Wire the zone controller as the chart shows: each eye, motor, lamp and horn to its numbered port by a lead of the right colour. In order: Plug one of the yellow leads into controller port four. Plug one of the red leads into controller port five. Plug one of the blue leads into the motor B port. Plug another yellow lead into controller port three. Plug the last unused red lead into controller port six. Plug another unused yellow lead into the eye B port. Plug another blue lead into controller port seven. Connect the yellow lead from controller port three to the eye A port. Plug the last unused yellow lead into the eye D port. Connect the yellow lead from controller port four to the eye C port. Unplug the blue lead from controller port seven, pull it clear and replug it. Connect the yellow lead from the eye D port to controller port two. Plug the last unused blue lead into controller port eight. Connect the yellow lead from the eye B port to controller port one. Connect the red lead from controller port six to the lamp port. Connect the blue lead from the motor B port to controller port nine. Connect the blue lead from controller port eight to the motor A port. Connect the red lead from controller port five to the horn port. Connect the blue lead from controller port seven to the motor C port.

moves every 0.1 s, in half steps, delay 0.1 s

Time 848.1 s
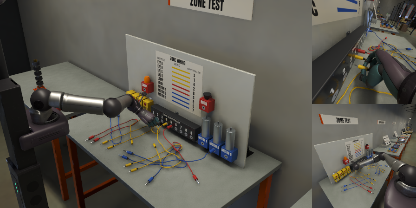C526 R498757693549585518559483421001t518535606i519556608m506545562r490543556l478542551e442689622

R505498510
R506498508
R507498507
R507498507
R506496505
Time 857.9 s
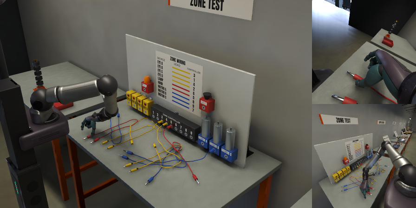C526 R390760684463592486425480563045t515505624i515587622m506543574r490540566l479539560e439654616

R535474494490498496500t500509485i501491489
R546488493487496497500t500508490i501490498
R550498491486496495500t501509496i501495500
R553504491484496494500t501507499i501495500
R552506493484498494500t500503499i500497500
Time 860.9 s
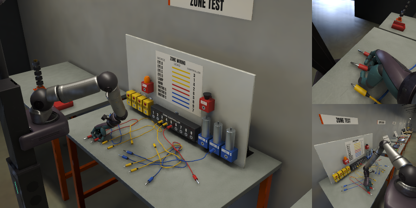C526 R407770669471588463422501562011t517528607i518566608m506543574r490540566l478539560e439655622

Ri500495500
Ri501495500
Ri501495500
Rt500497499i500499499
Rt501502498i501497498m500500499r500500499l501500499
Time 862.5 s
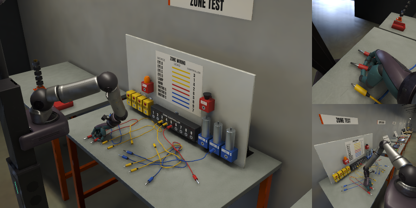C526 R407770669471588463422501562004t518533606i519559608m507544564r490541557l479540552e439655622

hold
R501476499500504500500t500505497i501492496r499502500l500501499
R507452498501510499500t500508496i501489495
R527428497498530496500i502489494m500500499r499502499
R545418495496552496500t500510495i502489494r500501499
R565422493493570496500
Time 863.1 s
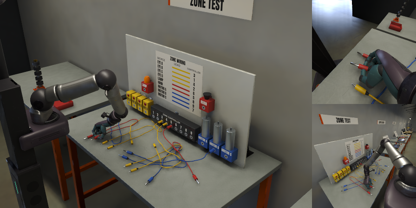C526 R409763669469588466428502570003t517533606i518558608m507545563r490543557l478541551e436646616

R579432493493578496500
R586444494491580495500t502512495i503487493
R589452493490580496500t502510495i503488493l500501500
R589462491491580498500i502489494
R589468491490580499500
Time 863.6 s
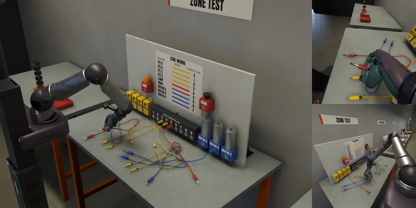C526 R426750669456588481476509597003t517533606i522558608m507545563r490543556l478542551e428635603

R587474489490580499500
R586478491492580500500
R585482492490580502500
R586486491490580502500
R585488492492578503500i502488494
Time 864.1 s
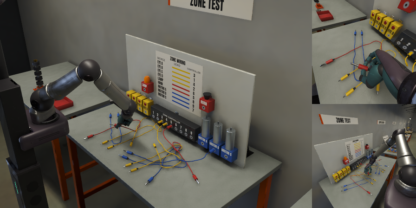C526 R444745668451587503533516593003t518533606i518558608m507545563r490543556l478542551e423629599

R583492491492580503500i502489494
R582494490492580506500t501512494i503487492
R580498491492580506500t501511495i503488493
R582500492493580507500t501513494i503486492
R582500492493580507500t501510495i501488493m500501499r500500499
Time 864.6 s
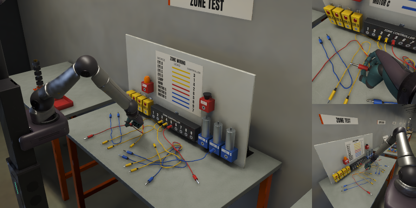C526 R462744667455586525577523559003t517534606i522558608m507545563r490543556l478542551e421625602

R582502492496580507500t503513493i500486491
R582502492496580507500t504515492i503484490
R582504492498580509500t503517490i504482488
R583506494498580509500t502515492i503484491
R585508492499580510500t503517491i504483489
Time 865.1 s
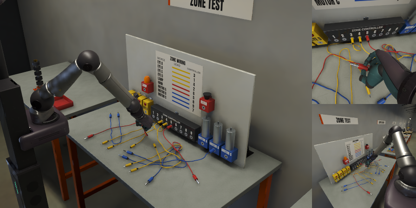C526 R482745666472584547595531502003t517534606i519558608m507546562r490543556l478542551e423623616

R586512494500580508500t503519489i504481487
R589514493502580510500t503521487i504479485
R592520496503580508500
R592526499503578508500
R588536503502574507500
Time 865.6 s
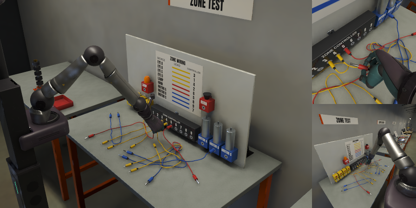C526 R500748665493582557581538455003t517534606i519558608m507546562r490543556l478542551e425629643

R573544509502560504500
R555550514501542501500
R530538511
R513522503500510500500t504519489i504481487
Rt503515492i503484490l500500499
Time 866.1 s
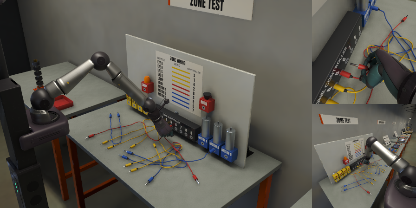C526 R514757668511581558561541432003t517534606i519558608m507546562r490543556l478542551e426643661

Rt502510495i502488493m500500499r500501499
Rt501509496i502489494
Rm500499500
R500500500497502503500m500500501
R503502500493504507500
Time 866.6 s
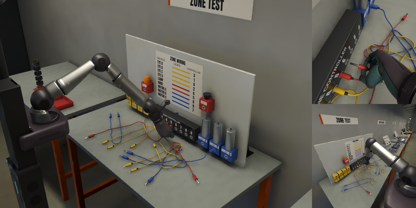C526 R514757667511581558560541431003t518533607i518558608m507545562r490544555l478542550e426644662

R504502501491504510500
R501500501493504507500
hold
hold
hold
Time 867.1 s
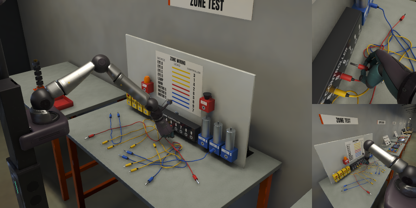C526 R514758668509584554556541428003t517533607i518558608m507545562r490544555l478542550e424647667

hold
hold
R500496503497500503500
R503494505496500504500
R505494510496498504500
R506496508
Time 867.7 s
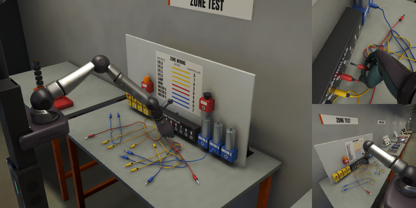C526 R515757668507585553555541427003t517533607i518558608m507545562r490544555l478542550e424649669

R506498505
R507498504
R506498505
R506498505
R506496505
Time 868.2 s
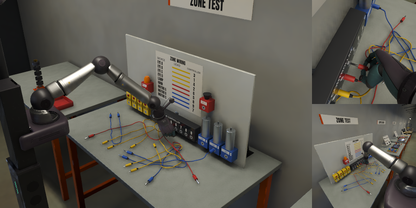C526 R517757670506585552556541427003t517533606i518558608m507545562r490544555l478542550e424651669

R506494505
hold
R501496501
hold
hold
hold
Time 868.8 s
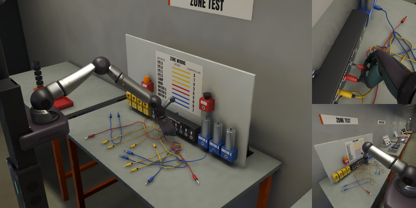C526 R517757671506585552556541427003t517533607i518558608m507545562r490544555l478542550e424651670

hold
R500498500
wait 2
R503496503
R506496505
R509496508
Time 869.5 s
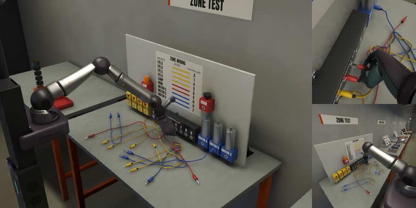C526 R518757671506585552555541427003t517533606i518558608m507545562r490544555l478542550e424652670

R509496511t502511495i503488493r500499501l501500501
R512496513t503513493i503486491
R514496518t503515492i501484489
R515494519t504517491i499482487
R515494519t506518490i503480486
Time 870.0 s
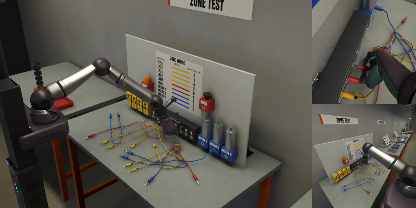C526 R519757672506585552555541427003t514534605i519558608m507545562r490543556l478542551e425654670

R517496517t507520488i505479485
R515494516
R518494519t507520489
R520494520t506520488i505479486
hold
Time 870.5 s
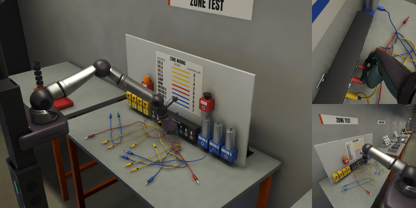C526 R521757674506585552555541427002t514535605i518558608m507545562r490543556l478542551e425656671

R514494515
hold
hold
hold
R500494503
R494494500t505516492i504483490
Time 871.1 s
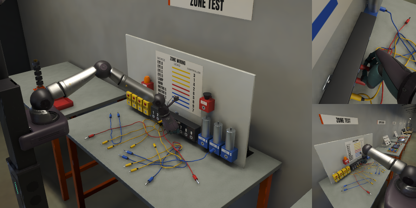C526 R523757675506585552555541427002t514535605i518558608m507545562r490543556l478542551e426657671

Rt501506497i501494497
R496494499t500499500i500501500
Rt500497499i500502499
Rt500495501i500502499
hold
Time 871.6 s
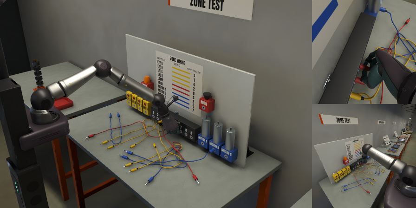C526 R522756675507585552556541427006t514532605i518562608m507545562r490543556l478542551e425656671

Rt500499500
Rt500501499
R496498499
R496496499
R494494498
R478478489499490499500
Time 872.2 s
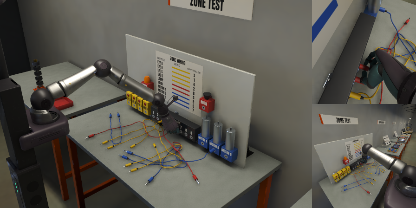C526 R522756675506585552556541427008t514531605i518563608m507545562r490543556l478542551e425655671

R459464480497476497500t501498500i500503499m500499502r500499502l500499501
R441458477497456495500t502498501i499503500m500498507r500500504l500498503
R431464479498438493500t503498501i500501499m500498507r500499503l501498506e493404432
R428474482497428492500m500499507r500498506l500499504e503412406
R431482484497422489500i500499500m500500505r500498505e509424388
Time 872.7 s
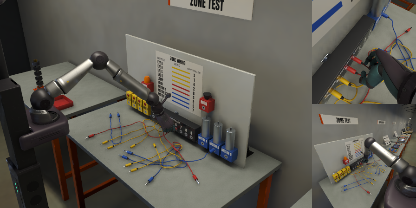C526 R511750671493586551577537447011t516529606i517566608m507543570r490541561l478540556e424638661

R433486488498420490500i500499500r500499505l500500502
R436486488499420489500t501500500m500501502r500500502
R437486489501420487500r500500502
R437488489502420489500l500500501
R439490491505420488500
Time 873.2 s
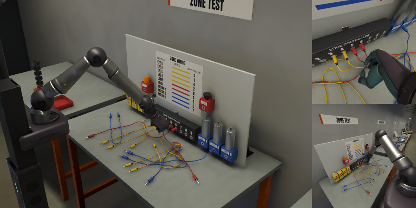C526 R496747668474588540595530497011t517529606i517566608m507544574r490540566l478540558e426628635

R439494491504420490500
R440496492506420490500l501499501
R440496492508420491500
R439498491509420492500
R439500491508420494500
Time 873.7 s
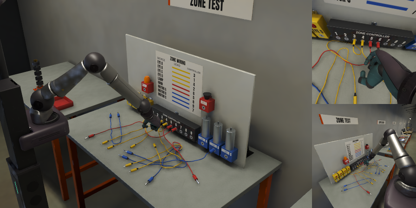C526 R484747666461589524583522551011t517529606i517566608m507544574r490540566l479539559e427630616

R439500491510420495500
R439502491510422495500
R439504491511422497500
R437504492511422497500
R436506494511420499500
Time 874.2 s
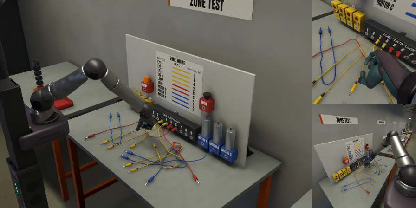C526 R471748664456589506542515589011t517529606i517566608m507544574r490540566l479539559e429635609

R434506492510420501500
R433510491510420504500
R433510491510422504500
R430512491510422504500
R430512491509420505500
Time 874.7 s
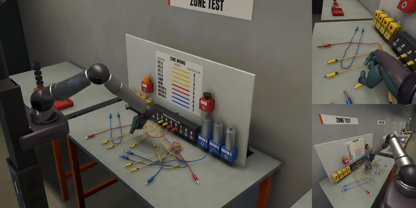C526 R457750661457589487486508599011t517529606i517566608m507544574r490540566l479539559e433640610

R424516492509420508500
R423522490509422508500
R429532490507434507500e514522539
R439540491503450505500
R458532492502470504500
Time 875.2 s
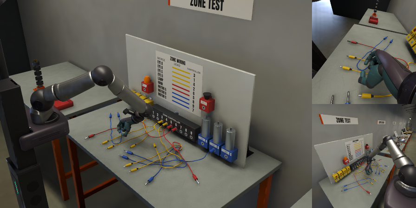C526 R443755659464589471439501579011t517529606i517566608m507544574r490540566l479539559e436645617

hold
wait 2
R497500500
hold
hold
R481508486
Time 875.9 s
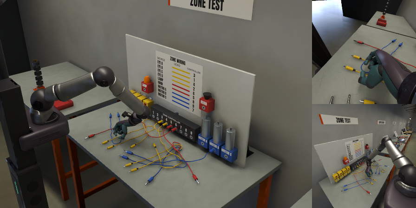C526 R440758658464588469434500575011t517529606i517566608m507544574r490540566l479539559e436646619

R464520471
R452532460499502499500
R451538459
R457542467
R469544475500502500500
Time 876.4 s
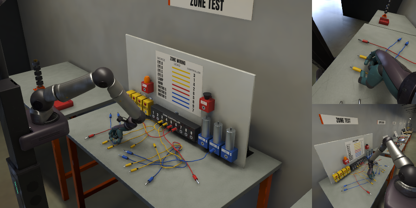C526 R432764651465588469435501576011t517529606i517566608m507544574r490540566l479539559e436647615

R481538486
R490532494
hold
R499510499
hold
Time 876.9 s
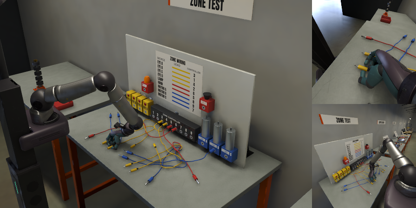C526 R430770650464588469436500576011t517529606i517566608m507544574r490540566l479539559e438651614

Rt500505500i501495500
hold
Ri500495500
Ri500495500
Rt500501500i500495500
